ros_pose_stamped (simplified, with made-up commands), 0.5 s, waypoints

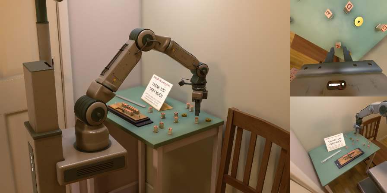R 632 29 61, 0 0 -100, 67 74 0, 28. Base. Camera -496 -1549 843, 44 83 -34, 88 -47 0
pose: {position: {x: 0.6324, y: 0.0288, z: 0.0609}, orientation: {x: 0.360, y: 0.933, z: -0.001, w: 0.000}}
gripper: {position: 0.0282}
base: {forward: 0.0000, left: 0.0000, turn_left: 0.000}

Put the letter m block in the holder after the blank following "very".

pose: {position: {x: 0.6323, y: 0.0280, z: 0.0448}, orientation: {x: 0.360, y: 0.933, z: -0.001, w: 0.000}}
base: {forward: -0.0002, left: 0.0000, turn_left: 0.000}
